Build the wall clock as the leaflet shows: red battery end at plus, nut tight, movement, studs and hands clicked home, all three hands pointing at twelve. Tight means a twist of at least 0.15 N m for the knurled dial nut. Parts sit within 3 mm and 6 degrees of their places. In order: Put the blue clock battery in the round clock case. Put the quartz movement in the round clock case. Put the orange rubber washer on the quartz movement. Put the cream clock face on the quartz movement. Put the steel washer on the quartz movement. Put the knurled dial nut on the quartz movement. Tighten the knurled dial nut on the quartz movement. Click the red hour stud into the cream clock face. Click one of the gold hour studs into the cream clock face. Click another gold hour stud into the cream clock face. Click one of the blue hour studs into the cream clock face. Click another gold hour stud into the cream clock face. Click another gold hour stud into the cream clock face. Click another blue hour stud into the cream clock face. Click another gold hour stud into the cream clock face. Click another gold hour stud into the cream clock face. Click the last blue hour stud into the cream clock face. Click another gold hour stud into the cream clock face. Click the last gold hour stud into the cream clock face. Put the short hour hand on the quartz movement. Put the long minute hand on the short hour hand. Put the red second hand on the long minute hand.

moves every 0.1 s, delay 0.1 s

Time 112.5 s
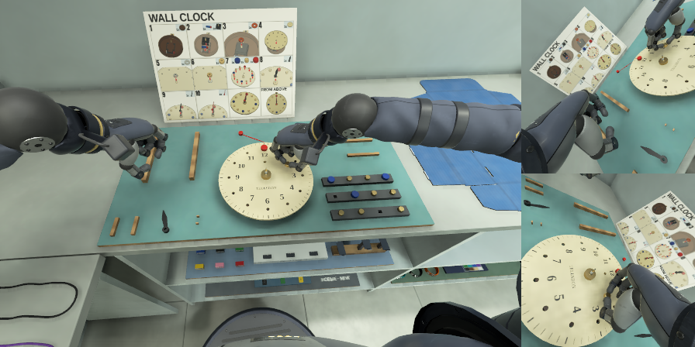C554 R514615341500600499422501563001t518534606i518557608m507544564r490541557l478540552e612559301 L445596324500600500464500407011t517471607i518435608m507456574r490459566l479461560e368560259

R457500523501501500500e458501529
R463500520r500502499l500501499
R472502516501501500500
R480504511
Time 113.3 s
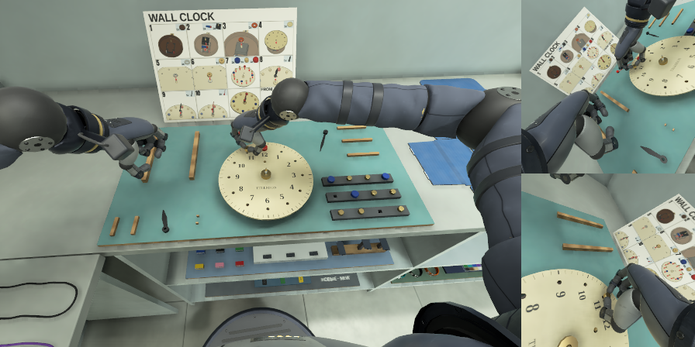C554 R492616353500600499424501565002t518534606i518557608m507545563r490543556l478542551e588561317 L445596324500600500464500407011t517471607i518435608m507456574r490459566l479461560e368560259

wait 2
R500501500
R500502500
R500505500
R500506500
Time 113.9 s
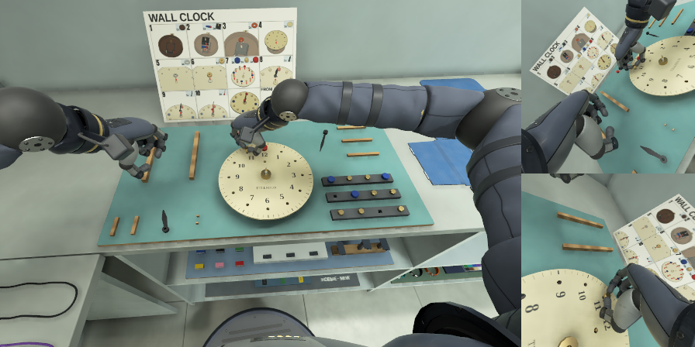C554 R491617353500600499424500565002t518534606i518557608m507545563r490543556l478542551e588561317 L445596324500600500464500407011t517471607i518435608m507456574r490459566l479461560e368560259

R501504500i502488493
hold
R500500500
hold
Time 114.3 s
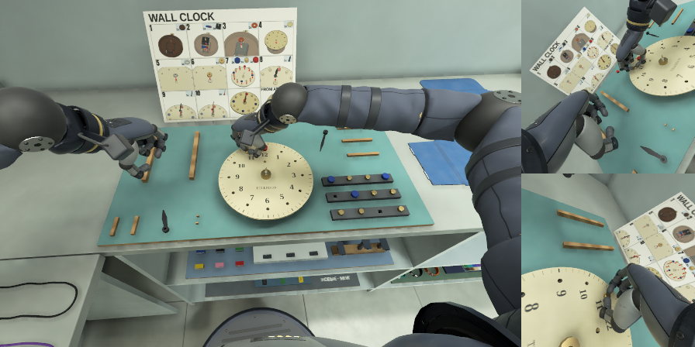C554 R492619353500600499424500565002t518534606i518557608m507545563r490543556l478542551e588562317 L445596324500600500464500407011t517471607i518435608m507456574r490459566l479461560e368560259

R500501500t501511495i503486491
R500507500t501517491i504482487
R500512500t501518490i504481486
R501512500t502519490i505480486
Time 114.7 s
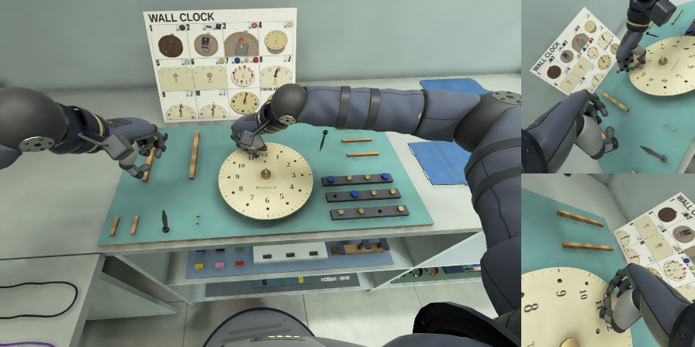C553 R491619353500600500424500565002t518534606i519557608m507545563r490543556l478542551e588563317 L445596324500600500464500407011t517471607i518435608m507456574r490459566l479461560e368560259

Ri504480486
R501511500t502520489i504480487
hold
R501510500t502515493i503485491
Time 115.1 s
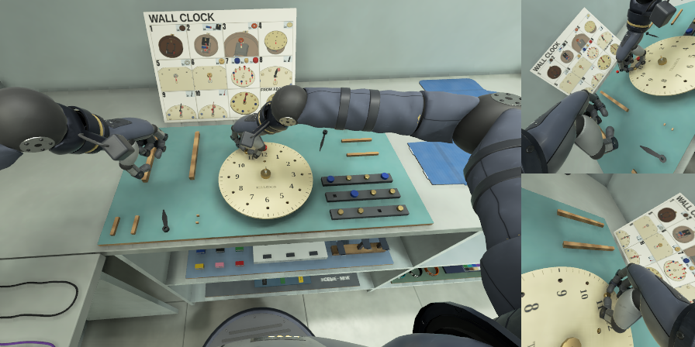C553 R491619354499600500424499565002t518534605i519557608m507545563r490543556l478542551e588563318 L445596324500600500464500407011t517471607i518435608m507456574r490459566l479461560e368560260

R501504500t501505498i501494498
R501499500t500499500i500501500
R501498500t500497500i500502500
R501496499t500496501i500504500
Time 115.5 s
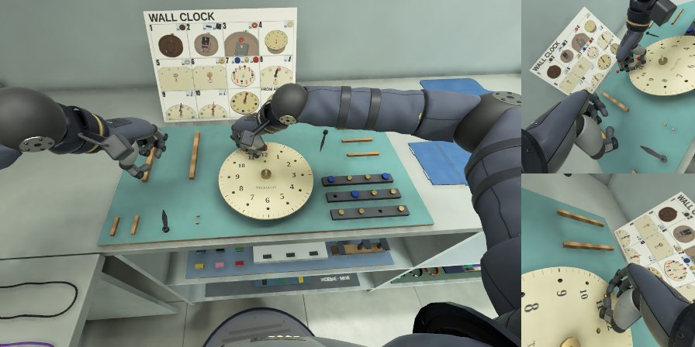C554 R492619353500600499424500565003t518533606i519558608m507545563r490543556l478542551e588563317 L445596324500600500464500407011t517471607i518435608m507456574r490459566l479461560e368560259

R505486496500496500500t500495501i500504500
R512478491500491500500t500498500i499505499m500499505r500498504l501498503e514485495
R526481481500484500500m500498507r500499504l500499504e530486486
R539491470500478500500m500499507r500498507l501498505e543491476
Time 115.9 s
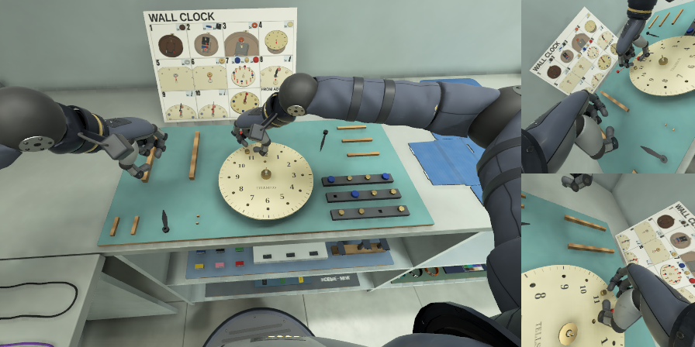C554 R495613350500600500418500557010t518529606i518563608m507544566r490542558l478541552e591560316 L445596324500600500464500407011t517471607i518435608m507456574r490459566l479461560e368560259

R547497465500475500500m500500506l500499502
R548499463499473500500r499500504l500500502
R548500462499473500500r500500502l500500502
R548501462499473500500r500500502
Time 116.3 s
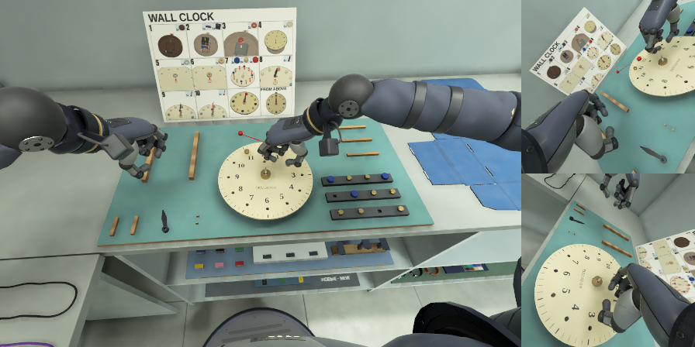C554 R515611335500600500403500523009t518529606i518565607m507543573r490541564l478540556e610557304 L445596324500600500464500407011t517471607i518435608m507456574r490459566l479461560e368560259

R548501463499473500500m500500501l500500502
R547501464499474500500r500500501
R544504466499475500500r500500501
R538509470499477500500
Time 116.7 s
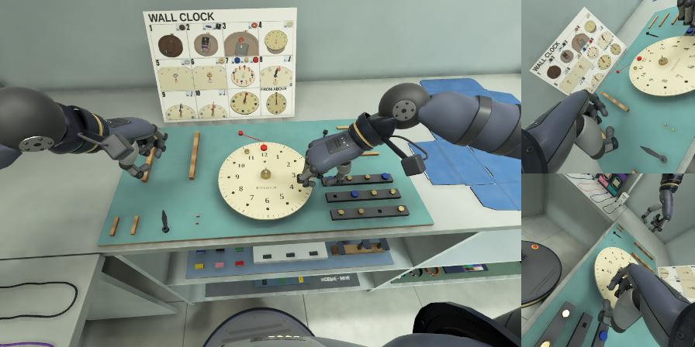C554 R535612320500600501401500485009t518529606i518565607m507543574r490540566l478540558e624557287 L445596324500600500464500407011t517471607i518435608m507456574r490459566l479461560e368560259

R527519479499480500500l501499501
R516528488499483499500
R508528494499489499500
R502523498
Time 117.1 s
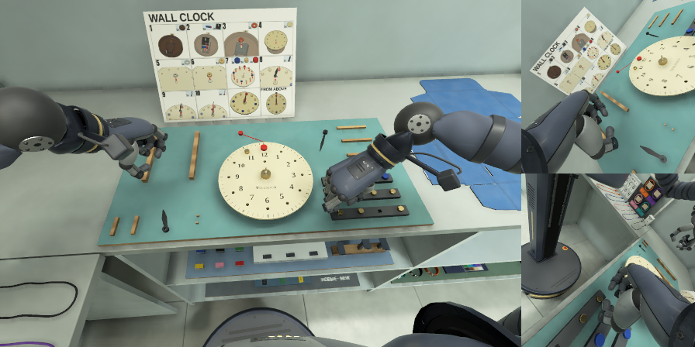C554 R545620312500600500409500459009t518529606i518565607m507543574r490540566l479539559e629559279 L445596324500600500464500407011t517471607i518435608m507456574r490459566l479461560e368560259

R500514500500499500500
R500506500500499500500e499497503
Re500498501
hold
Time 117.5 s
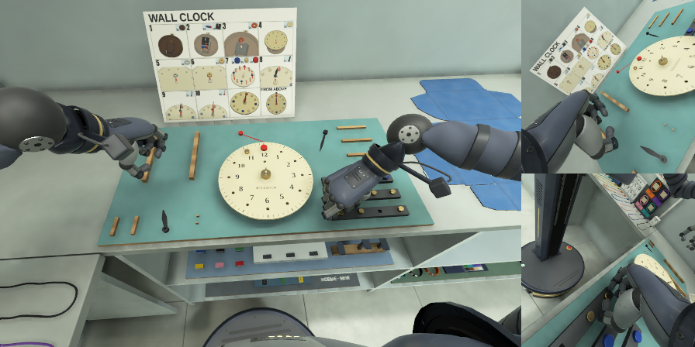C554 R546625311500600500410500457009t518529606i518565607m507543574r490540566l479539559e628560280 L445596324500600500464500407011t517471607i518435608m507456574r490459566l479461560e368560259

hold
hold
R500500499t500505500i501495500
R500501499
R500501500
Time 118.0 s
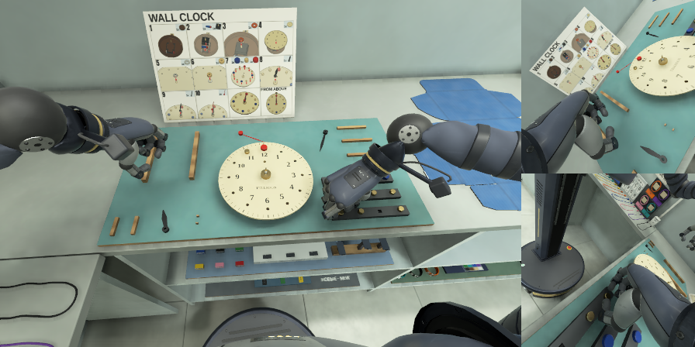C554 R546625311500600500410500456006t518532606i518562608m507543574r490540566l479539559e628560280 L445596324500600500464500407011t517471607i518435608m507456574r490459566l479461560e368560259

Ri500495500
Rt500496500
Rt500497500i499500500
Rt500503499i500498498m500500499r500500499l500500499
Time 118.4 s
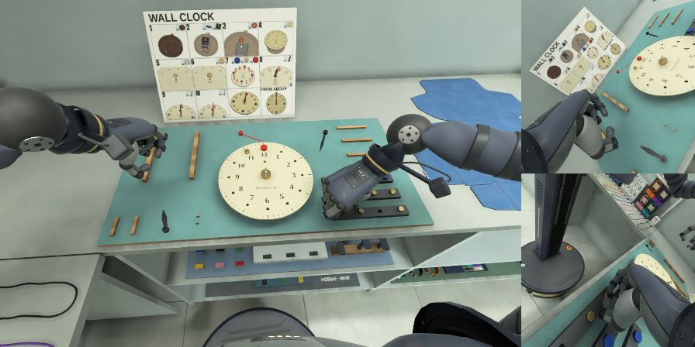C554 R546626311500600500410500456003t518533606i518558608m507543574r490540566l479539559e628560280 L445596324500600500464500407011t517471607i518435608m507456574r490459566l479461560e368560259

Rt500509497i501493496m500500497r500500497l500500497
Rt501511495i502490495l501500497
R500499500m500500497r500500497
R500491500t501510496i502490495m500500497r500500497l501501498
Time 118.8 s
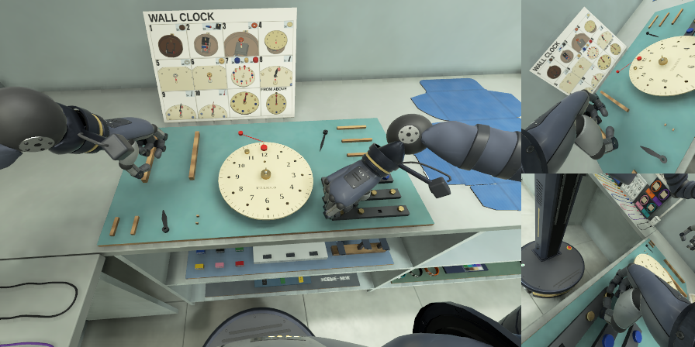C554 R546626311500600500410500456001t518534606i518557607m507543572r490540564l479539557e628560280 L445596324500600500464500407011t517471607i518435608m507456574r490459566l479461560e368560259

R500481500t501510495m500500497r500500497l500500498
R499468500m500500497r500500497l500500498
R495460502m500500497r500500497l500500498
R479464510e489490521
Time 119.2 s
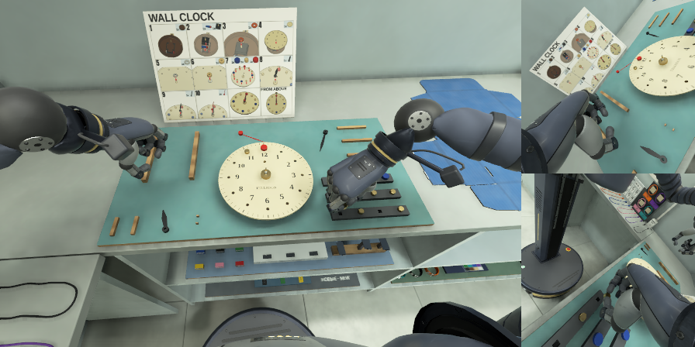C554 R545615312500600500410500457001t518534606i519557608m507544567r490540560l479539554e628558280 L445596324500600500464500407011t517471607i518435608m507456574r490459566l479461560e368560259

R462473520i502489494m500500497r500501497l500501498e477494539
R451486527
R446496528
R445499528m500501498r499501499l500501499
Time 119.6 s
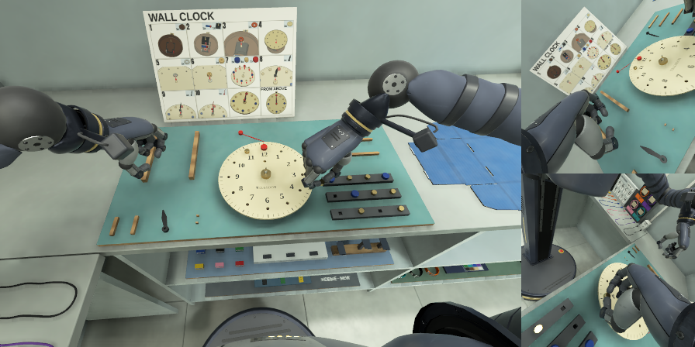C554 R529605320500600499410500456001t518534606i519557608m507544564r491541557l479540552e620556293 L445596324500600500464500407011t517471607i518435608m507456574r490459566l479461560e368560259

R445500528
R445500528e451501536
R445501528m500501500r500502499e450498531
R448501527
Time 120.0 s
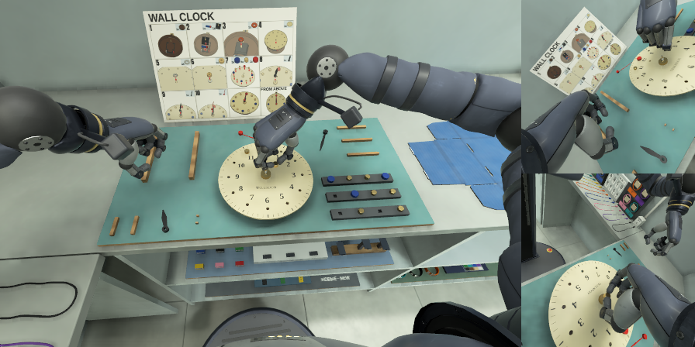C554 R505605332500600499410500456002t518534606i519557608m507545563r490542556l478541551e599558312 L445596324500600500464500407011t517471607i518435608m507456574r490459566l479461560e368560259

R453503524
R462511520
R472520515
R484524509
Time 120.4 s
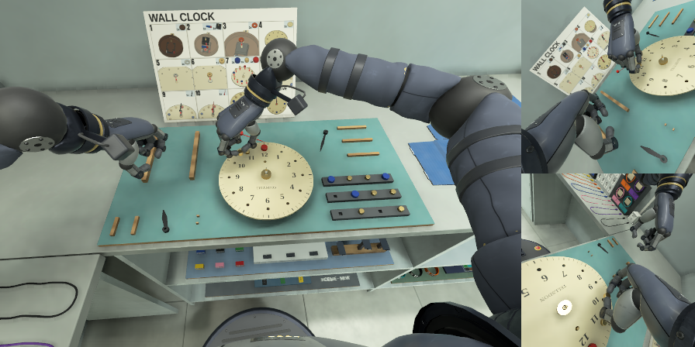C554 R486608342500600499410500456002t518534606i519557608m507545563r490543556l478541551e579559321 L445596324500600500464500407011t517471607i518435608m507456574r490459566l479461560e369560259

R494522505
R499515502
R500506500
hold
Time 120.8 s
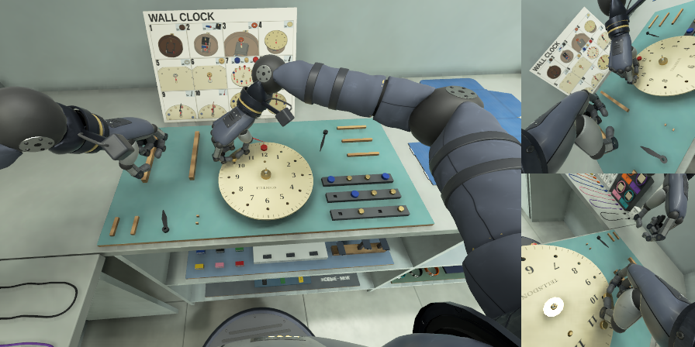C554 R483616344500600500410500456002t518534606i519557608m507545563r490543556l478541551e573564322 L445596324500600500464500407011t517471607i518435608m507456574r490459566l479461560e368560259

R500501500e501497500
hold
hold
hold
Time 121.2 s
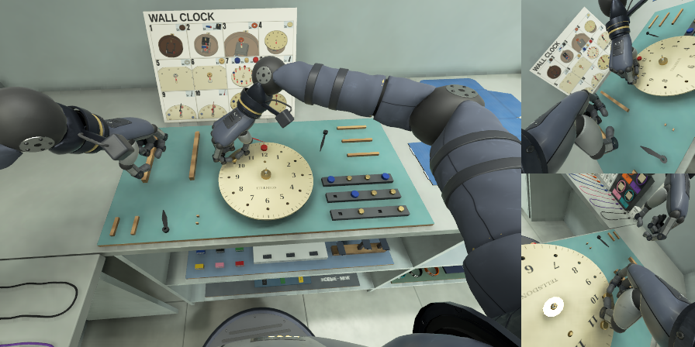C554 R483617344500600500410500456002t518534606i519557608m507545563r490543556l478541551e573563322 L445596324500600500464500407011t517471607i518435608m507456574r490459566l479461560e368560259

hold
R500502500
R500504500
R500506500
R500504500
hold
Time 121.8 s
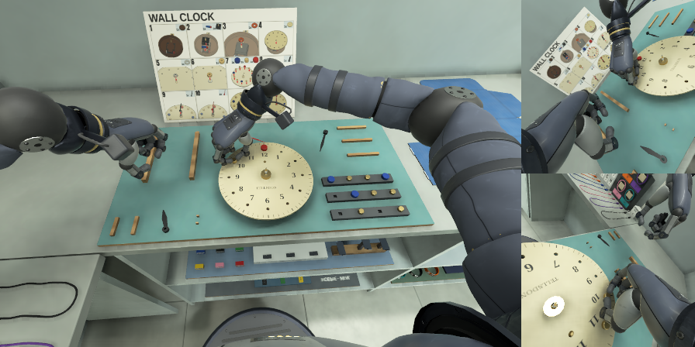C554 R483618344500600500410500456002t518534606i519557608m507545563r490543556l478541551e573564322 L445596324500600500464500407011t517471607i518435608m507456574r490459566l479461560e368560259

hold
R500507501t501515492i503485489
R500512501t502518490i504482487
R501512500
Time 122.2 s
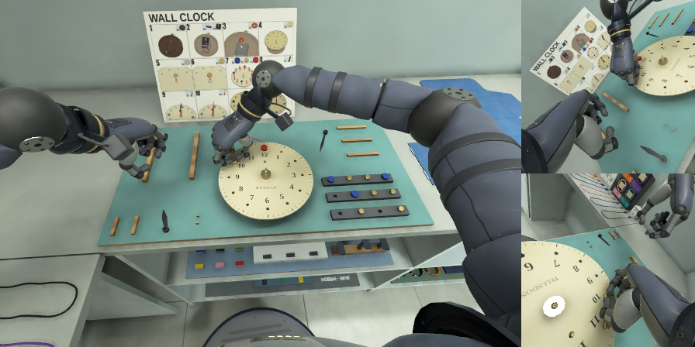C554 R483619344500600500410500456002t518534606i519557608m507545563r490543556l478541551e573565322 L445596324500600500464500407011t517471607i518435608m507456574r490459566l479461560e368560259

R501511500500500499500
Rt502519489
hold
hold
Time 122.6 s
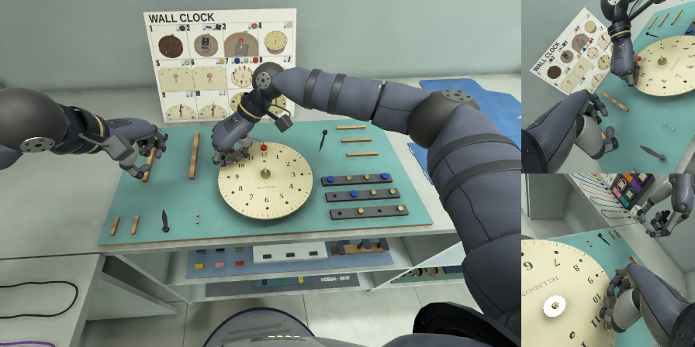C553 R482619344499600500410500457002t518534605i519557607m507545563r490543556l478541551e572565322 L445596324500600500464500407011t517471607i518435608m507456574r490459566l479461560e368560259

hold
R501504500t501512494i502488494
R501499500t500502499i500498499
R501498501t500499500i500501500
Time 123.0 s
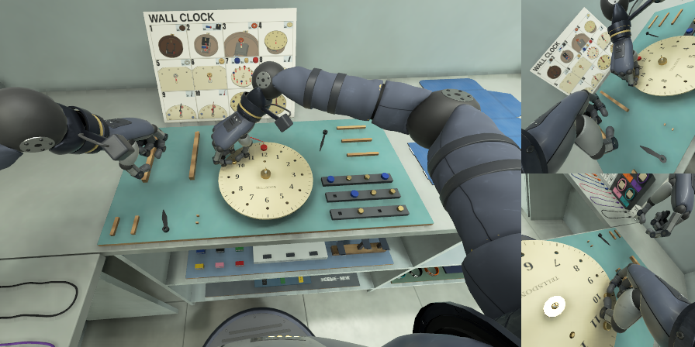C553 R483619344500600500410500457002t518534606i518557607m507545563r490543556l478541551e572565322 L445596324500600500464500407011t517471607i518435608m507456574r490459566l479461560e368560259

R501496500t500497500i500503500
R504485499500497500500t500495500i500504500
R511475498500492500500t500493502i499507500m500499502r500499501l500499501e504487501
R527477496500485500500t500496500i499507500m500499505r500499502l501498503e514488498
